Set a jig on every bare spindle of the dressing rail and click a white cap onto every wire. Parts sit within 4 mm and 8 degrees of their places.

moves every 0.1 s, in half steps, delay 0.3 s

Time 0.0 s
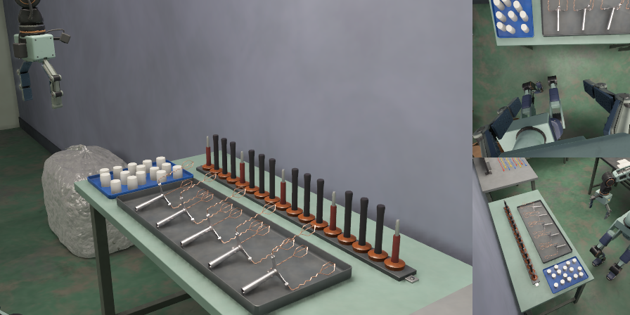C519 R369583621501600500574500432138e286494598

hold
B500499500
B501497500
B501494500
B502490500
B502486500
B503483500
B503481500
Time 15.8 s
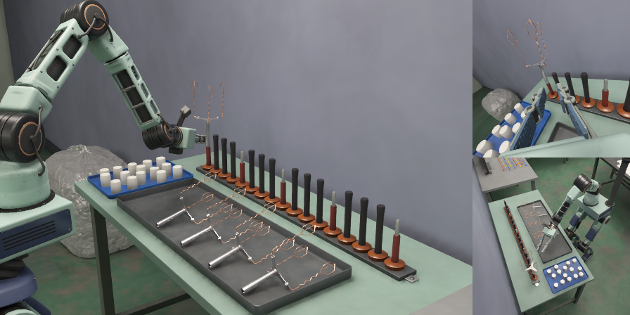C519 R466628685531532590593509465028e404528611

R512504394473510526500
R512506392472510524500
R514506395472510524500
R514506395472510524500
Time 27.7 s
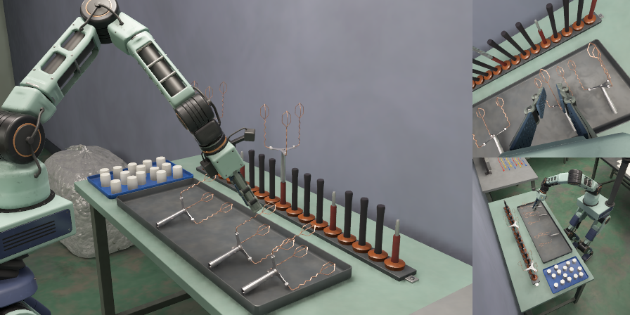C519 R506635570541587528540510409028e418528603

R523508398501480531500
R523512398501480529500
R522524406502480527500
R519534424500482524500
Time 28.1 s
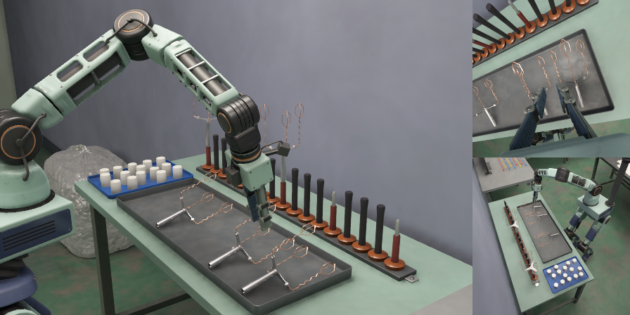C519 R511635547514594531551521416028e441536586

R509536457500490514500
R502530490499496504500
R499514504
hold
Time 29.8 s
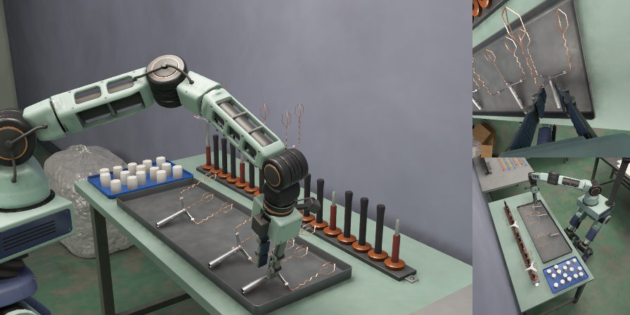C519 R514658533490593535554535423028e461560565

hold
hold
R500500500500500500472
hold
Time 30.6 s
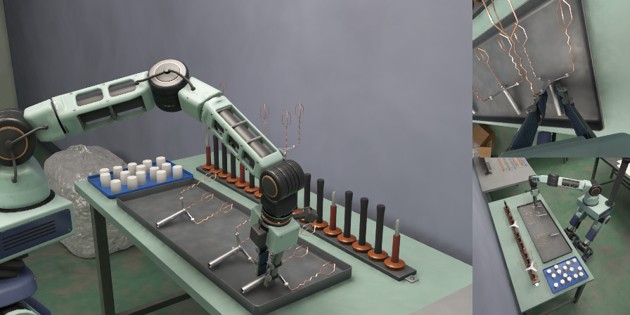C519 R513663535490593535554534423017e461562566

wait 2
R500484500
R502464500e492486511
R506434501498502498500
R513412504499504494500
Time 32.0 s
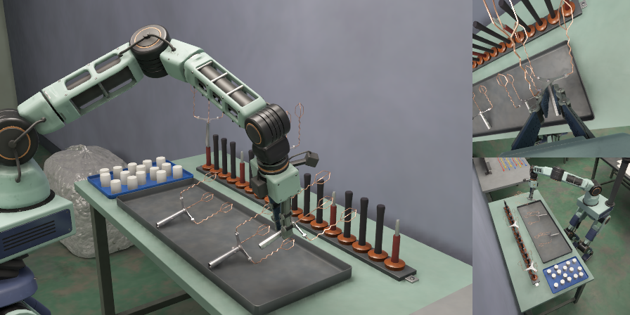C519 R524635538519592534549522415013e452542572

R553478513501520468500
R555478513501520468500e481492527
R555476513499520467500e485500530
R554476515499520467500
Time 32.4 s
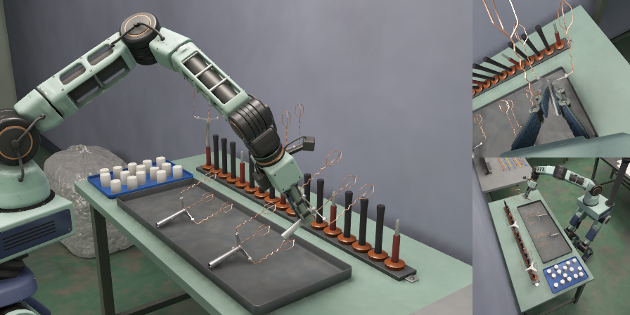C519 R535629541545584530539511409013e446537577

R556474515502520466500
R559474514501520468500
R562474515501520468500
R566470517500520465500e501544543
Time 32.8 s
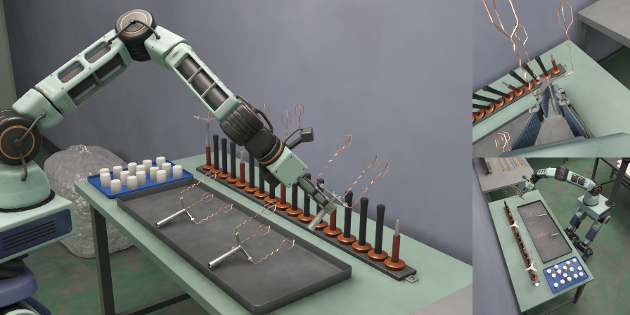C519 R548624544568570521527503404013e443536583

R568470515499520467500e502556549
R572468518499520467500
R574470518502520466500
R574476518502520466500
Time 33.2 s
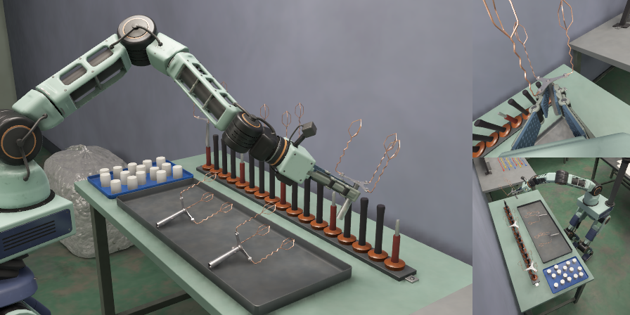C519 R561617546586550510512499401013e442541590

R572492518500518465500
R564510517499516469500
R540524513499510480500e505606521
R515530509e500570512
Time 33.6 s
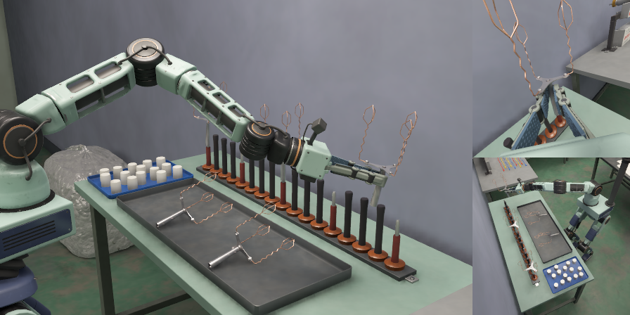C519 R577611550596529496496499400013e444556599

R501518504
hold
R500500500500500500500
hold
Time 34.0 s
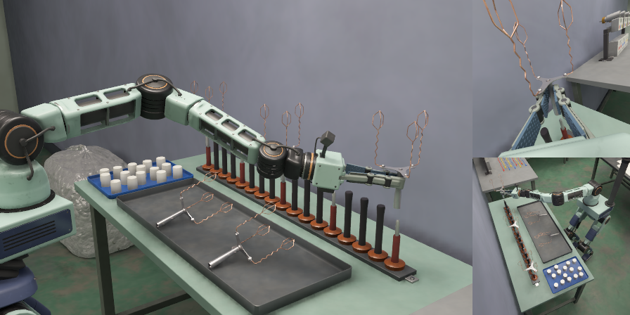C519 R586615552598514488488500401013e446577603

hold
hold
R505508497498498498500
R507516495
R505522495498498498500
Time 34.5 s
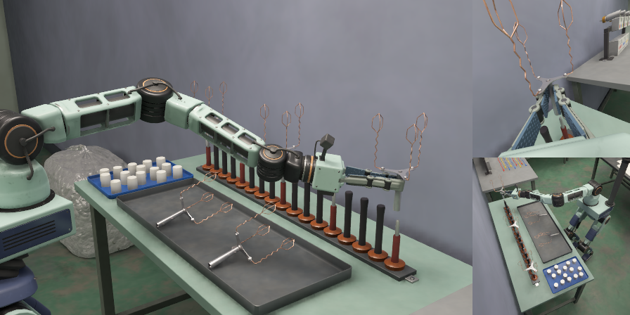C519 R586616553598514488488500401013e446578603

R500524500
R500530502
R500532500
R500534498
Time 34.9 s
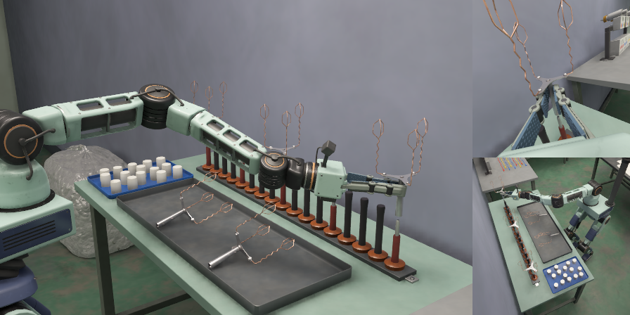C519 R587620552599512489489499401013e447582602

R500534500500498500500
R500528500
R500520500
R500510500
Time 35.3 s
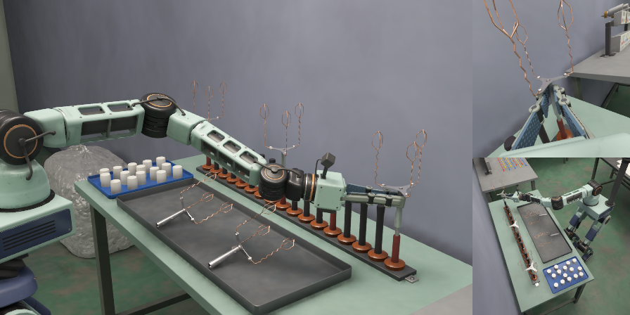C519 R587627552599512490490499401013e447588602

hold
hold
R500502498500500500515
hold
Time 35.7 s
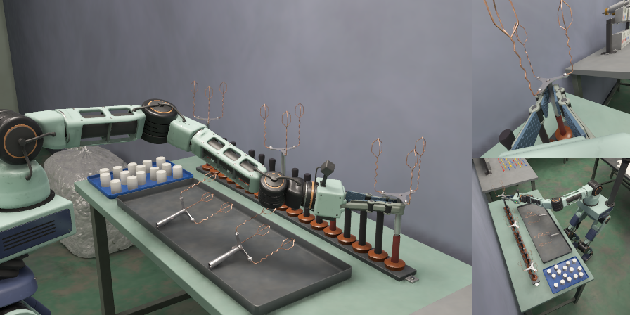C519 R587630552599512490490499400013e447592601

hold
hold
hold
hold
hold
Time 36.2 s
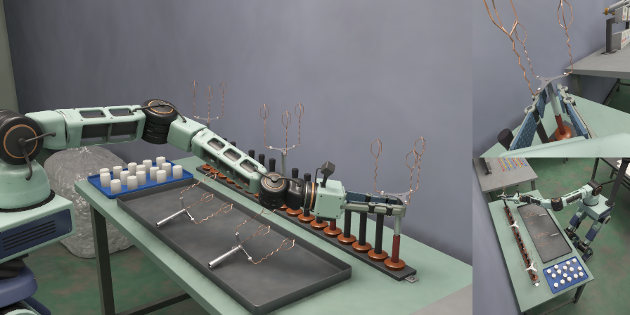C519 R587631552599512490490499400028e447592601

hold
R484498501
R463496504e477498529
R434492507
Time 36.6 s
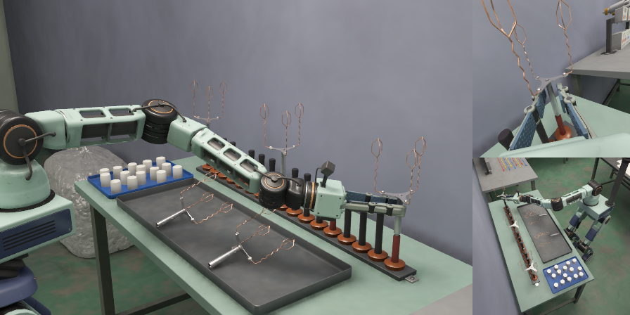C519 R587631552599512490490499400028e447592601

R413490510499498504500
R403492508498492512500
R401500508498486522500
R414508508497484528500e480424513
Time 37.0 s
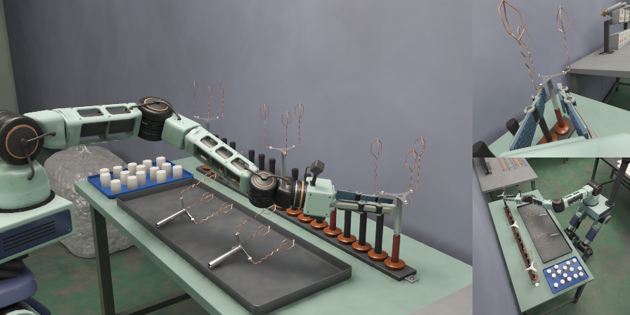C519 R579630553599512490490499400028e443590607

R428514506497482530500e492428497
R440516504499480532500e505426481
R449516502498480534500e508430475
R455514503496480534500e511438469
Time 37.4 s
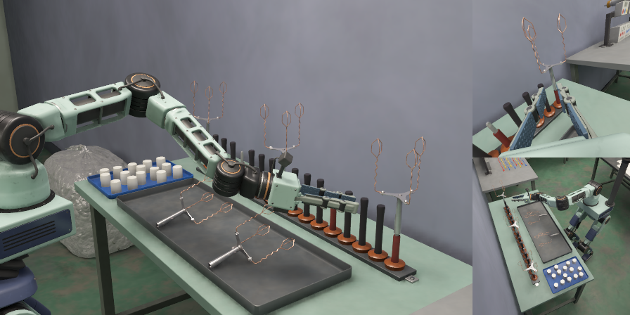C519 R559629554597525498499496400028e435576614

R459514503496478534500e514444466
R460514499499480532500e514452466
R459514501499480532500e514458466
R459510501497480532500e511464469
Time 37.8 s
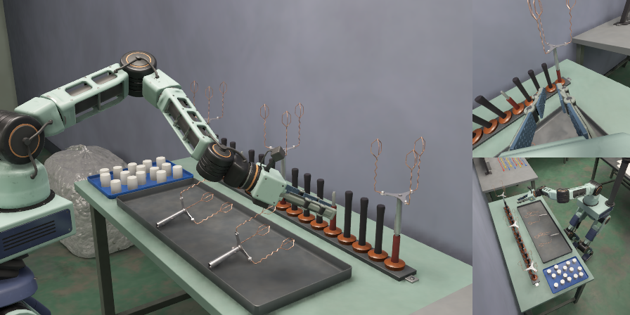C519 R547633555587548511515496401028e436561609

R459508501496480534500e511472471
R456508499496480534500e513480474
R454508498497480532500
R452506498497480532500
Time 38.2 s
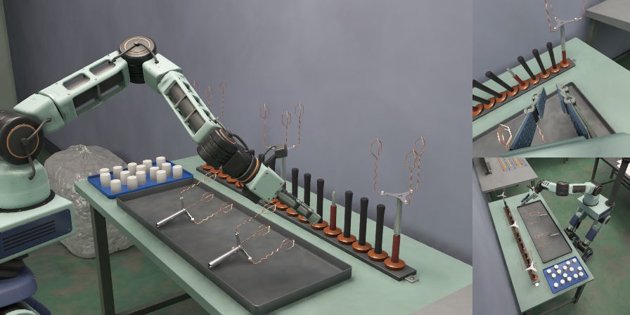C519 R537636556571567522530500405028e438552603

R451504500499480532500
R449500500499480532500
R445498499497480532500
R443496499497480532500e510504489
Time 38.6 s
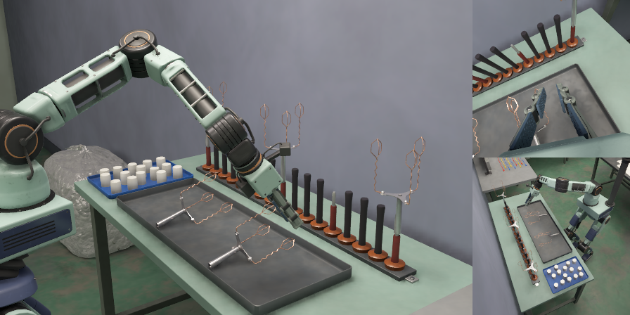C519 R527638556548583529543507410028e441548598

R441494498499480532500e512508490
R441498500499480532500
R439502502497480532500
R440516506497480530500
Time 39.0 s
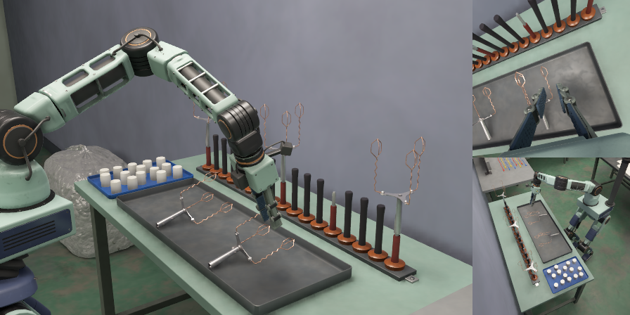C519 R515637555522592533553517417028e443547595

R445530511498484526500
R463534512499490516500
R484528511501496506500
R495518505
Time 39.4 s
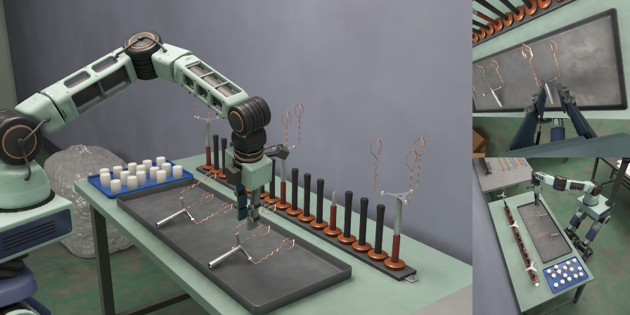C519 R502638556495595532560528425028e445549593

hold
hold
hold
hold
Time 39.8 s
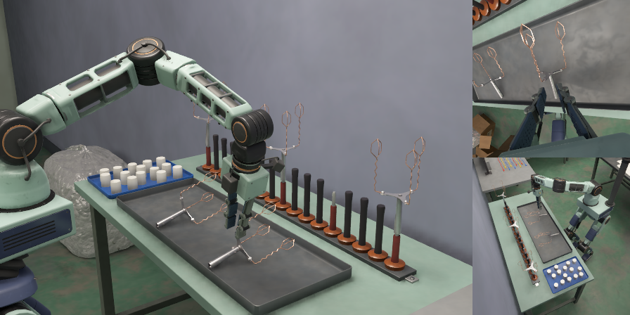C519 R497644558487594532561533428028e445553594

R499518504498498500500
R496538510
R493554517498498502500e501532516
R491560517e501534516
R491556517500500500500e502530512
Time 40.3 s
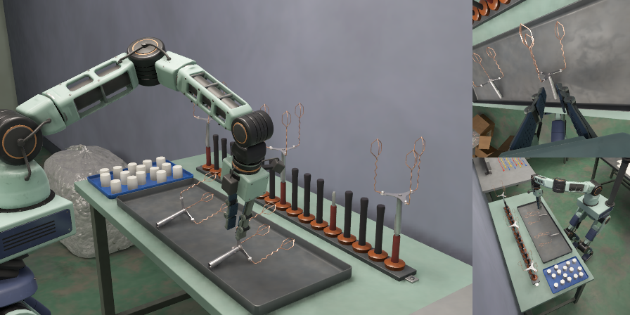C519 R497645558487594531561532428028e446553595

R491546515
R494532511
R497522508
R499510504
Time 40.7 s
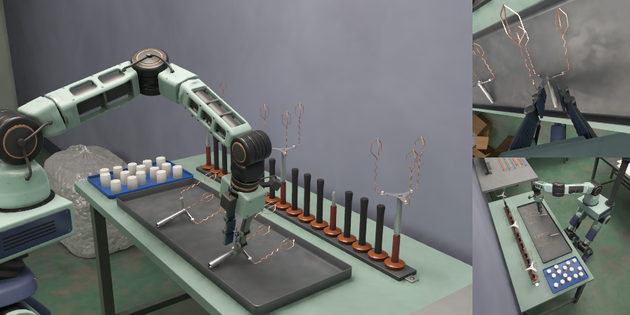C519 R495658562485594530562533428028e446560598

R500504502
hold
R500500500500500500472
hold
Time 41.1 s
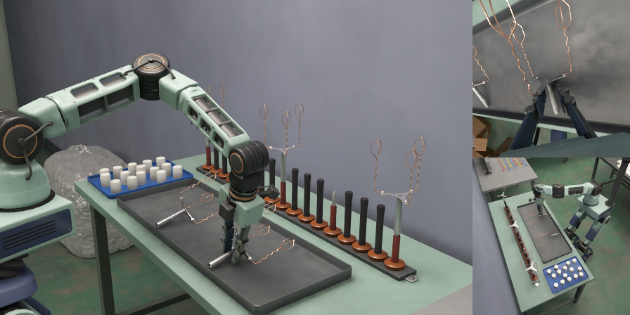C519 R494663564486594530562532428028e446563599

hold
hold
hold
hold
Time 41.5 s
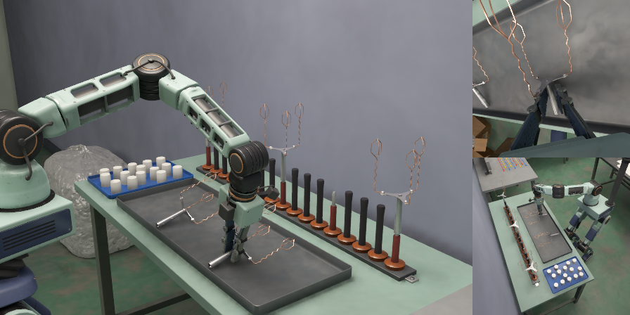C519 R494663564486594530562532428015e446563599

R500484500
R502466500
R504438501500502498500
R508416503501504494500e477454506
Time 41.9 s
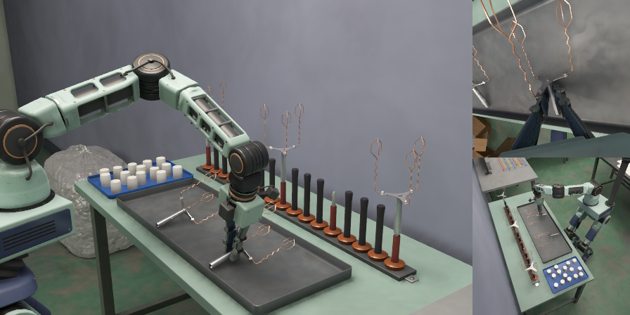C519 R494663564486594530562532428013e446563599

R520410512503510484500
R534416518502514478500
R539432521502518474500
R543448521503520470500
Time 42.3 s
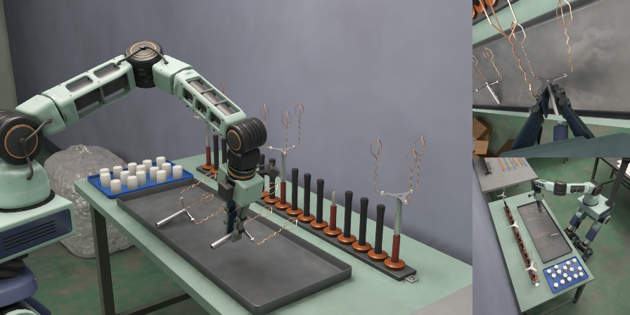C519 R496648565491595531561530427013e443555600

R543464521503520468500
R543470521503520468500e459484526
R543474521503520470500e461492530
R543476521501520470500
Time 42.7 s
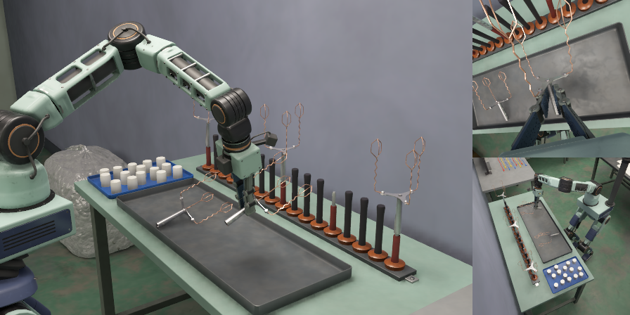C519 R504634569515593532555519419013e433544603

R543478521501518470500
R543478523503520468500
R545478524503520468500e463510530
R545478522503520470500e464518533
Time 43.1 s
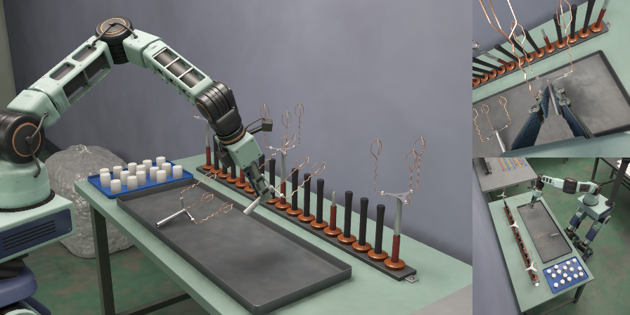C519 R514629574541586530546509412013e425542609

R545478522503520470500e466522533
R545476524503520468500e466530535
R549476524501520468500e468538535
R550474527501520468500e468544535
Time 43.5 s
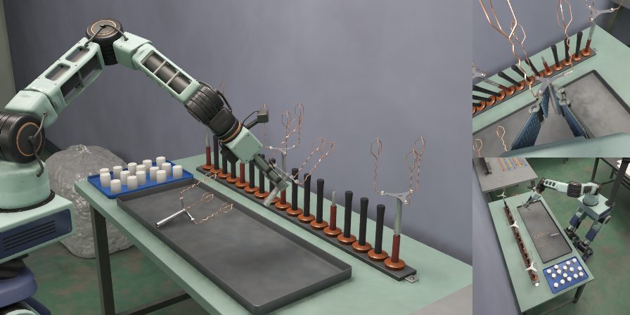C519 R524624579564573524533502406013e417543615

R552472527503520468500e472556536
R552472527503520468500e476568535
R554474529501518468500e478578533
R556474530501520468500e483584528
